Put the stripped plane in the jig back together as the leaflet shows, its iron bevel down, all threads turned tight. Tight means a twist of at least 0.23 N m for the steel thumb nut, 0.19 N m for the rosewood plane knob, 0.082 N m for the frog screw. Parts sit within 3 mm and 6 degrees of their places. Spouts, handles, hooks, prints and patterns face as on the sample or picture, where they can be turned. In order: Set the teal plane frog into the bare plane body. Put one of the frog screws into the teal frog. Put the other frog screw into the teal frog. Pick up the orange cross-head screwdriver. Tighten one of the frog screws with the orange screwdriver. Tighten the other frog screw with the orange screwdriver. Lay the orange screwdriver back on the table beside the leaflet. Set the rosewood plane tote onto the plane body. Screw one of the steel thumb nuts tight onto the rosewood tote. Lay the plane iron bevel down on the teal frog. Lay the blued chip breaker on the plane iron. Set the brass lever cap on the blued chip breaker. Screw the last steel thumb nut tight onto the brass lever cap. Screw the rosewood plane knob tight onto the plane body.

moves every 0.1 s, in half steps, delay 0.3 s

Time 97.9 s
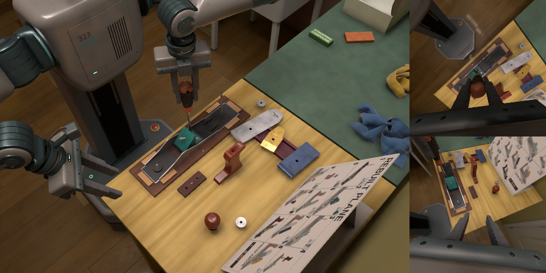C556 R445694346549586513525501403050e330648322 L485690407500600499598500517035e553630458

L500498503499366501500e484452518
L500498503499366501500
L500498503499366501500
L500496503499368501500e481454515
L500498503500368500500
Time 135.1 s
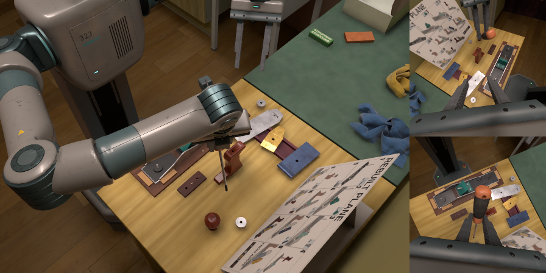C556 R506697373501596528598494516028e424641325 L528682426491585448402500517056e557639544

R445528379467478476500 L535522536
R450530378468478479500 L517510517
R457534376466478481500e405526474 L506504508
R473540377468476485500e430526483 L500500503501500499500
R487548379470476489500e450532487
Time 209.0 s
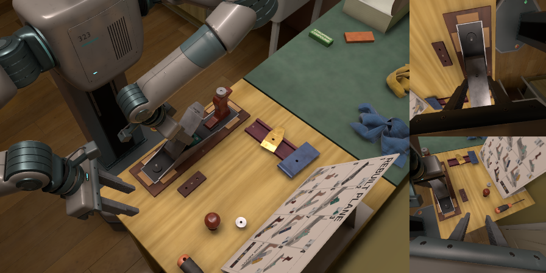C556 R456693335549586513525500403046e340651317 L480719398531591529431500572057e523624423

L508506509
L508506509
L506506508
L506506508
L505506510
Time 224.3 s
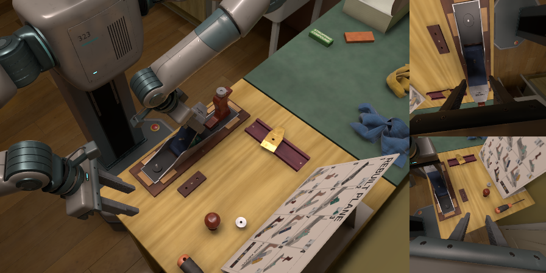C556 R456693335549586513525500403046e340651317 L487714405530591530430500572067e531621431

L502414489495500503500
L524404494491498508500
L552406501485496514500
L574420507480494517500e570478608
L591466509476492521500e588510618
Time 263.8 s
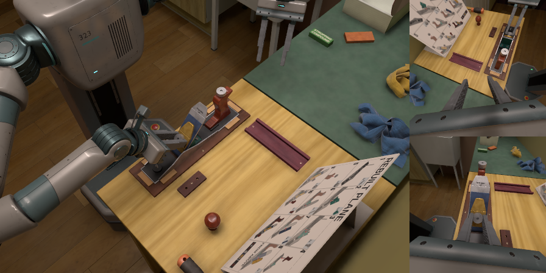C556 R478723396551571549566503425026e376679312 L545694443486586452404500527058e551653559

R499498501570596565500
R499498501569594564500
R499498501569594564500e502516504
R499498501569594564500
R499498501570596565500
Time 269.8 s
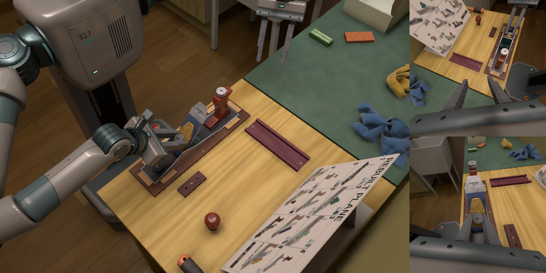C556 R478723396551571549554518418027e376680312 L545694443486586452404500527058e551653559

R499498501570596565500e502514504
R499498501570596565500
R499498501569596564500
R500498500569596564500
R500498500569594564500e502516504
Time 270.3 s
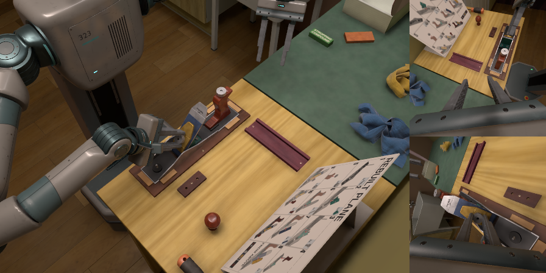C556 R478723397551571549461569439027e376684313 L545694443486586452404500527058e551653559

R500498500566592561500
R500498500560582556500
R500500500541556539500
hold
hold
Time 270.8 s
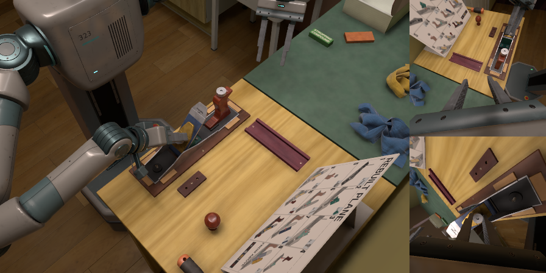C556 R478722397551571549414547522027e377687313 L545694443486586452404500527058e551654559

hold
hold
R497500500480472480510
R497500500458444460500e496490496
R497500500441420443500
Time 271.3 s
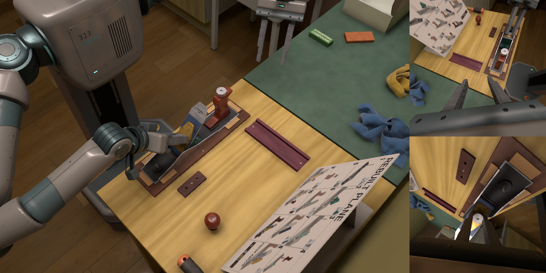C556 R479722397551571549415532543027e377689314 L545694443486586452404500527058e551653558

R496498502434410436500
R496500502432406435500e498482496
R496500502431404433500
R496500499431404433500
R496500499431406433500
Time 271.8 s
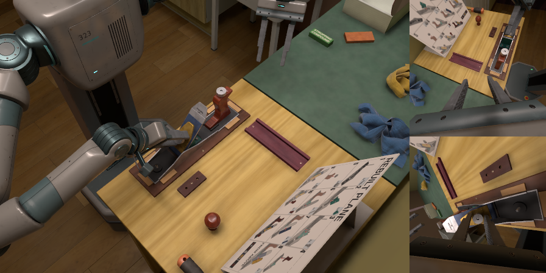C556 R479723397551571549422562493037e377687313 L545694443486586452404500527058e551653559

R497500497431406433500e501482499
R499500499430406435500
R499498499430404435500
R497498500432404435500
R499498499432404435500e500482497
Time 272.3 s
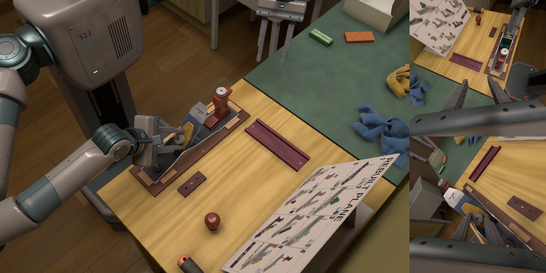C556 R478723396552570549500557418037e376684313 L545694443486586452404500527058e551653559

R499498499431406433500
R500498500431406433500
R500498500431404433500
R500498500430404435500e504482496
R499498499430404435500
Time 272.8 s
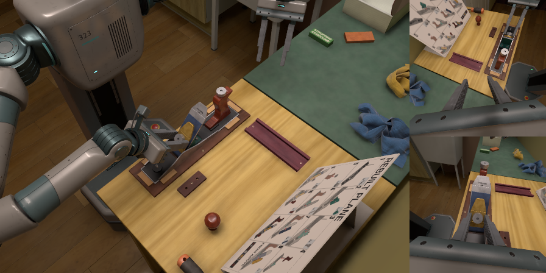C556 R478723396551571549569500428037e376679312 L545694443486586452404500527058e551653559

R500498500431406433500
R499496501432406435500e504480498
R499498501431406433500
R499496501430404435500
R497498503430404435500
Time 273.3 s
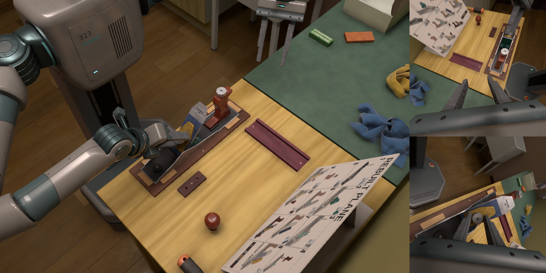C556 R479723396551570549575435515037e377676311 L545694443486586452404500527058e551653559

R499496501431406436500e505478497
R497498500435410437500
R497498500441418443500
R496498502459444461500
R497498500482478484462
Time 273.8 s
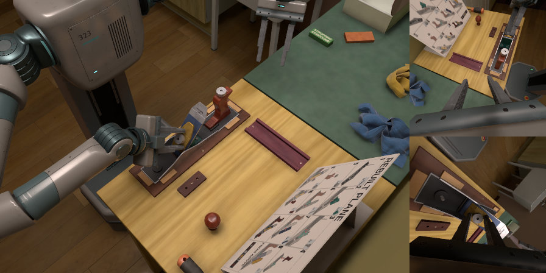C556 R479722396551571549502442582037e378672311 L545694443486586452404500527058e551653559

R499498501514520515500
R499500499539556537500e501506501
R499500499556580555500
R499500499565590563500
R497500500568594565500
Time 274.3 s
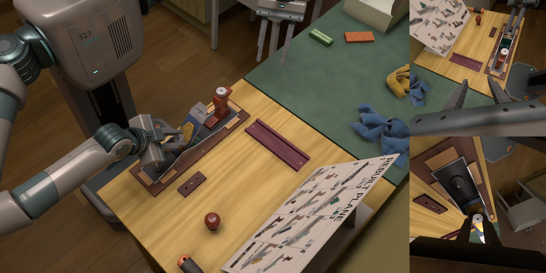C556 R479722396551571549475458587028e378671311 L545694443486586452404500527058e551653559

R497500500569594567500e499518501
R497500500569594567500
R497500500569596567500
R497500500569596567500e497516500
R497500500569594567500
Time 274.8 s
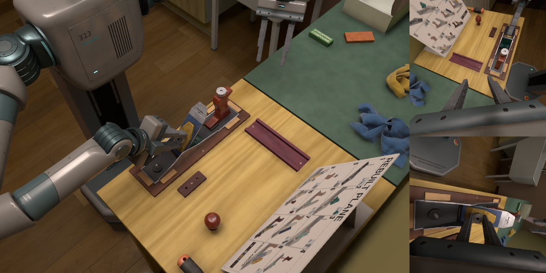C556 R479723396551571549555429545028e377674311 L545694443486586452404500527058e551653559

R496500502570594565500
R497500503570594565500e500514503
R497500503570596565500
R497500503566592564500
R497500503555576552500
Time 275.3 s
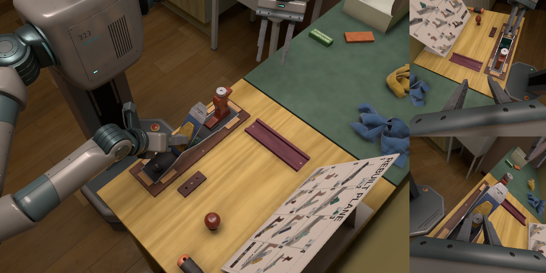C556 R479723396551571549585467458028e377678312 L545694443486586452404500527058e551653559

R499498501485478484500
hold
hold
hold
hold
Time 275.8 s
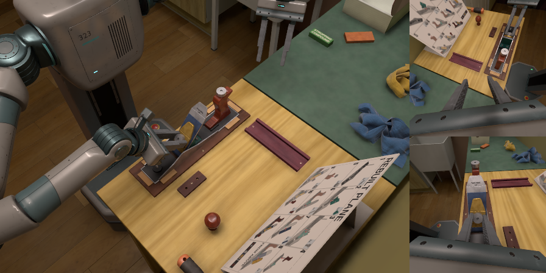C556 R478723396551571549563508423026e376681312 L545694443486586452404500527058e551653559

R497498500509514508500
R497498500521528519500e501496501
R497498500530542529500
R496498502530544529500
R497498500523532523500
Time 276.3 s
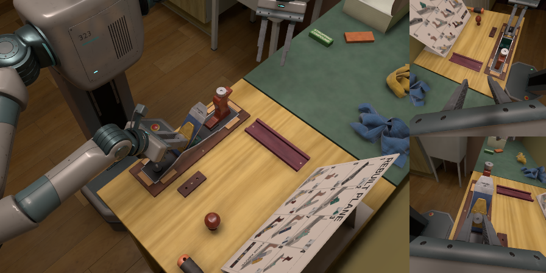C556 R478723396551571549572496430026e376680312 L545694443486586452404500527058e551653559

hold
hold
hold
R497498500503504503511
hold
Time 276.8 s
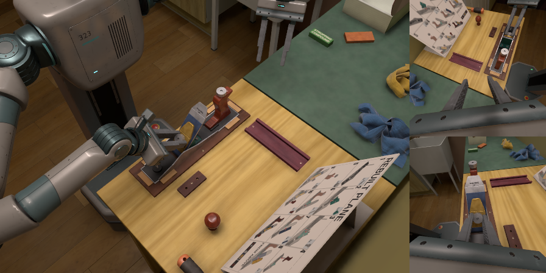C556 R478723396551571549554517418026e377680312 L545694443486586452404500527058e551653559

hold
hold
hold
hold
R493492496
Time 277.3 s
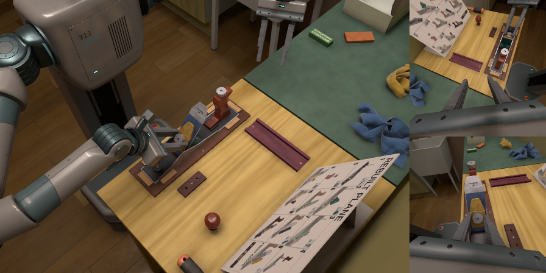C556 R478723396551571549553519417037e376680312 L545694443486586452404500527058e551653559

R487482488
R480462477
R478448464497500503503
R494448449489494509500
R516460434480486514503
R534482423474478517500
R539500417471476517503
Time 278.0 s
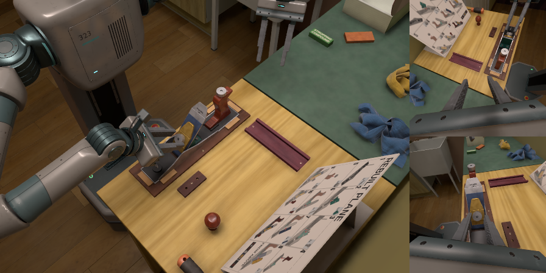C556 R476718393551571548552519417040e372676311 L545694443486586452404500527058e551653559

R540514415468476517500e577464504
R539516414468476517503e580462507
R540516413466476518500
R539516411467476519503
R542516411466478518500
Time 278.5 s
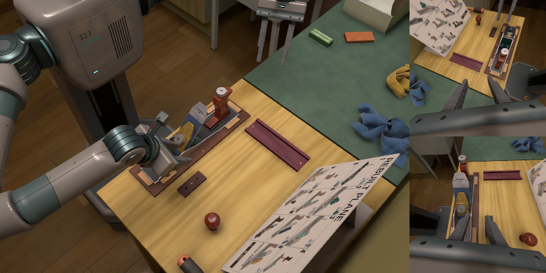C556 R482714376535585540562511423046e383666311 L545694443486586452404500527058e551653559

R541516408466478518503
R540516410466478518500
R540514410468476517500
R536514417470478516500
R533510427472482513503
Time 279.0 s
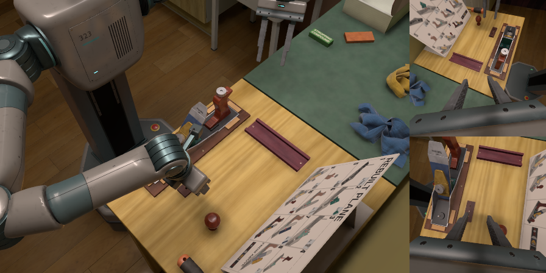C556 R492718356516596523575503434055e400659314 L545694443486586452404500527058e551654559

R524508446478488510500
R515504462485492505500
R506502481492494503500
hold
hold
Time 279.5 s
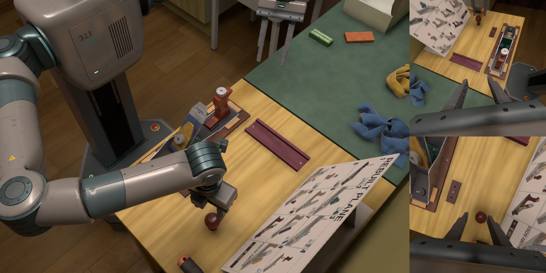C556 R500721339502600504584501446058e415655319 L545694443486586452404500527058e551654559

hold
hold
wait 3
R497512500
R497524500
R497540500500502500500e503520500
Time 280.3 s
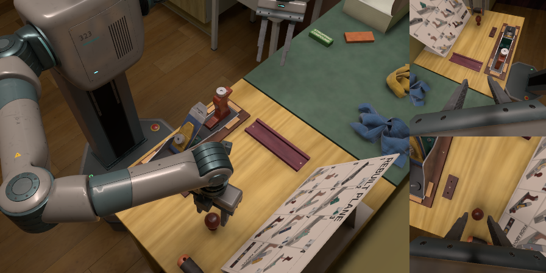C556 R501722336500600500586500448058e417655319 L545694443486586452404500527058e551654559

R497548500e500520500
R497546500
R497538500
R499518499
hold
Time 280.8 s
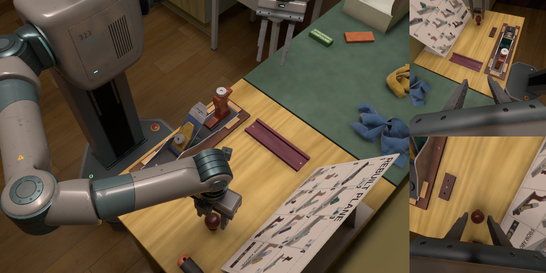C556 R501729336500600500585500447058e417657319 L545694443486586452404500527058e551653559

R497500500
R497500500500500497460
R497498500500500497460
R497498500500500500460
hold
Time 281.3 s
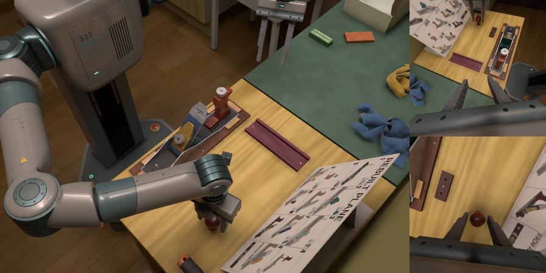C556 R501733336500600500585500447055e418660319 L545694443486586452404500527058e551654558

R497498500500500500500
hold
R497498500
hold
hold
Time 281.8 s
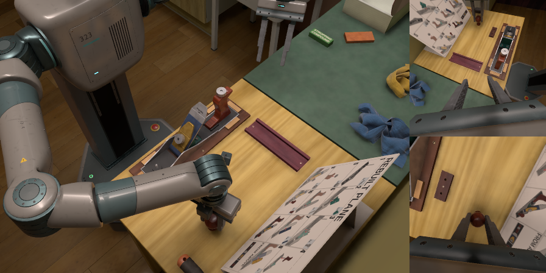C556 R501733336500600500585500448040e417660319 L545694443486586452404500527058e551654558

R497486500
R495472503500498500500
R482454514500492500500
R468448530500482500500
R446454551500470500500
R430466566500462500500
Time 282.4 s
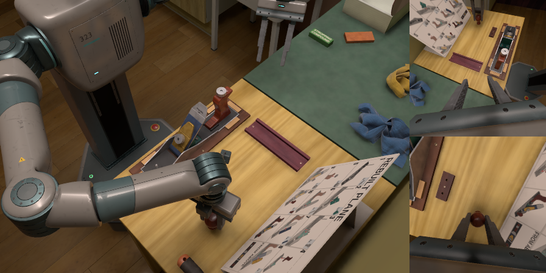C556 R501730336500600500585500448040e417659319 L545694443486586452404500527058e551654558

R419474576501456501500
R417478579501454501500
R415480580501454501500
R417478581501454501500e471482493
R415478580501452501500
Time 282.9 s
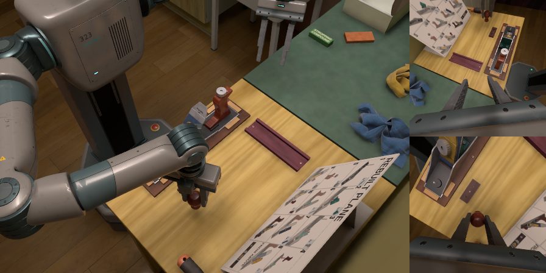C556 R488722349501600499596499472040e410654317 L545694443486586452404500527058e551654558

R418480580500454503500
R424494574501456501500
R432510565501462501500
R450522547501472501500
R469526529501484501500
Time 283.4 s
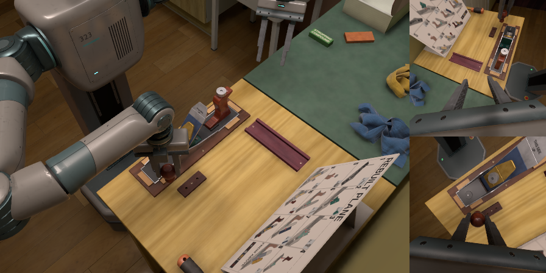C556 R470718367501600499600499507040e403650315 L545694443486586452404500527058e551654558

R485518514
hold
hold
hold
hold
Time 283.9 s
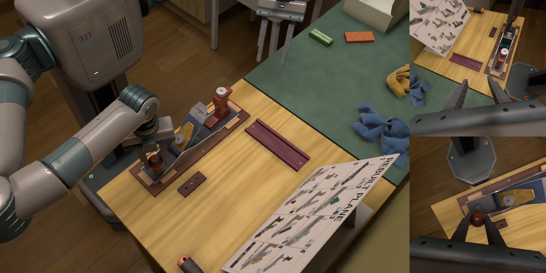C556 R462722375500600500597500523040e402653314 L545694443486586452404500527058e551654558

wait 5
R496500504500498500500
R496500507
R494502510
R492502512
R492502512
R494502513
R494502513
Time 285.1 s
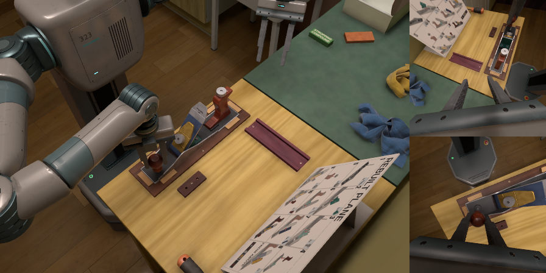C556 R462722376500600500597500524040e403653315 L545694443486586452404500527058e551654558

R494504513
R495506509
R496510504
R496510502
R497512500
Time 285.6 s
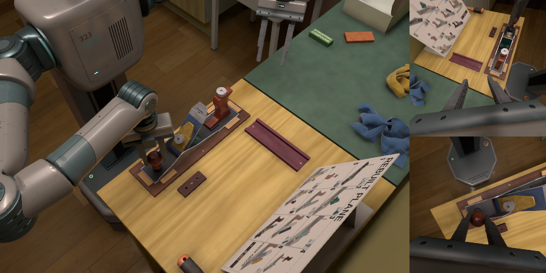C556 R461723379500600500597500524040e404654315 L545694443486586452404500527058e551654558

R497512500e503500503
R497512500e503500503
R497510500e503502503
R497510500500498500500e506512502
R497498500500500500500e501500501
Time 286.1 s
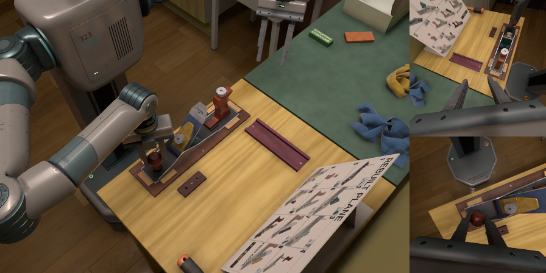C556 R461726379500600500597500524040e405656315 L545694443486586452404500527058e551654558

Re501500501
hold
L497496500
hold
hold
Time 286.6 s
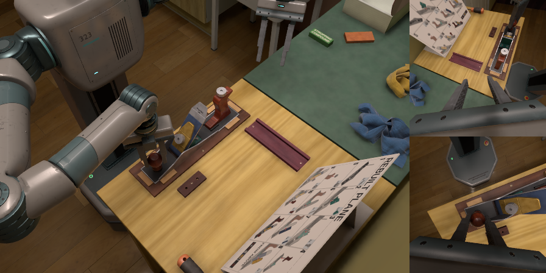C556 R461727379500600500597500524040e405655315 L545694443486586452404500527058e551655558

R497498500499532501500
R497498500499566501500
R497498500500602500500
R497498500499620501500e503494500
R497498500499630501500
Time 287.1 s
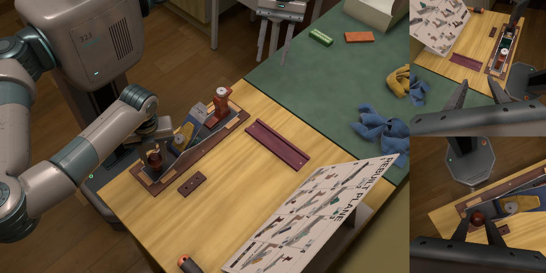C556 R461727379500600500599500514040e405655315 L545694443486586452404500527058e551655558

R497498500500632500500e501490501
R497498500500634500500
R497498500500634500500
R496498499500636500500e500494500
R496498499500636500500
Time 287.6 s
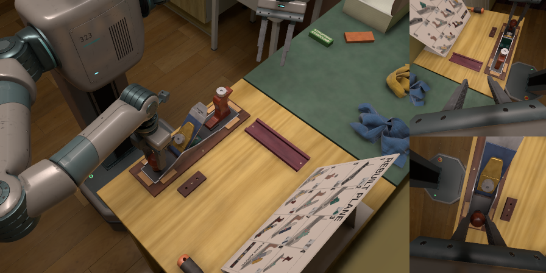C556 R461727379500600500570500429040e405654315 L545694443486586452404500527058e551655558

R496498499500636500500e496486499
R496498499500634500500
R496498499500634500500
R496498499500634500500
R496498499500636500500e500492500
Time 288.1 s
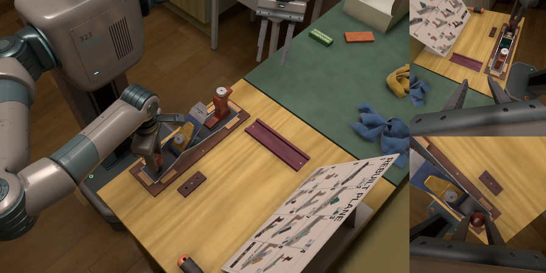C556 R461727379500600500484500401040e405652315 L545694443486586452404500527058e551654558

R494498500499632499500
R494498500499620499500
R496500502499602499500
R497498500499566499500e500496500
R497498500499532499500
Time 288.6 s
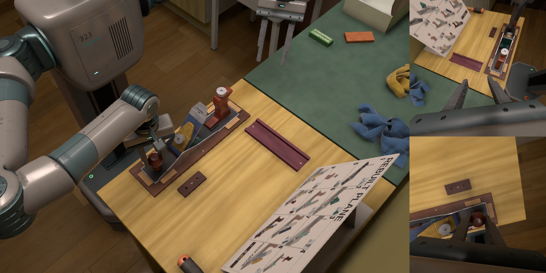C556 R461727379500600500404499473040e405650316 L545694443486586452404500527058e551654558

hold
hold
hold
R497500500499460499511
R497500500499420499500
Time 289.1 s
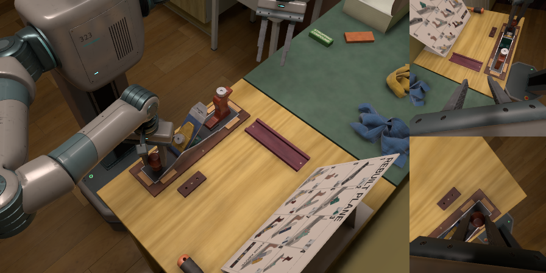C556 R461727379500600500401500511040e405650316 L545694443486586452404500527058e551654558

R497500500500386500500e497504497
R499498499500374500500
R499498499500368500500
R500498500500366500500
R499498501500366500500e500506497
